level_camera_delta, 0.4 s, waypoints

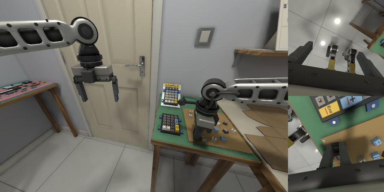R 221 338 279, 0 100 0, 37 0 93, 15. L -165 183 316, 0 100 0, 100 0 0, 110. Base. Camera 355, 0 48 88, 100 0 0

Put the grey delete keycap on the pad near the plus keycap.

R500488501500501500485 L500500500 B500500500
